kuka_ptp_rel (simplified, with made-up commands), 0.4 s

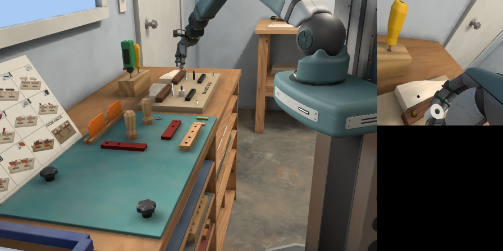R joints 76 55 71 15 17, 278 -707 910, 17 -2 -99, 2 -100 2, 16, tips 15 30 124, 24 61 125, 7 60 125. Torso joints 638. Base. Camera 612 814 1284, -21 -90 -39, -97 24 -3

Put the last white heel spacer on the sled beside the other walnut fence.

PTP_REL {A1 4.71, A2 5.79, A3 -9.03, A4 3.35, A5 0.16}
GRIP(0.9)
